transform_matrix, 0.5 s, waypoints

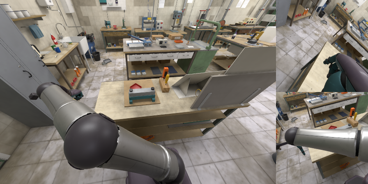R 478 465 235, 0 0 -100, 100 0 0, 72, tips 15 -12 123, 16 105 124, 6 43 74, -10 40 66, -21 39 60. Base. Camera 23 143 708, 71 -14 -69, -19 -98 0
matrix: 0.000 1.000 -0.002 0.478 1.000 0.000 -0.003 0.465 -0.003 -0.002 -1.000 0.235; gripper: 0.072; thumb: 0.015 -0.012 0.123; index: 0.016 0.105 0.124; middle: 0.006 0.043 0.074; ring: -0.010 0.040 0.066; little: -0.021 0.039 0.060
base: 0.000 0.000 0.000

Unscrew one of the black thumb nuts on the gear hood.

matrix: 0.000 1.000 -0.002 0.477 1.000 0.000 -0.003 0.463 -0.003 -0.002 -1.000 0.236; index: 0.016 0.106 0.124
base: 0.008 0.035 -0.068
